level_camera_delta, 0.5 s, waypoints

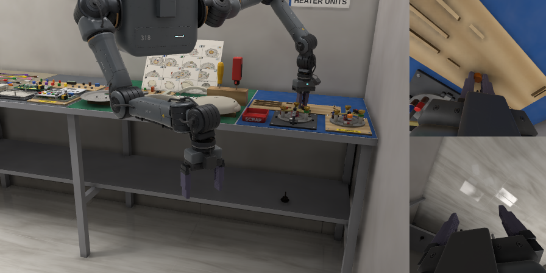R 4 534 1059, 0 100 0, -86 0 -50, 94. L 463 509 1884, 0 100 1, 97 0 26, 19. Base. Camera 531, 1 34 94, 100 -2 0

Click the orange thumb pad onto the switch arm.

R500499501 L490440470500500501491 B501500500
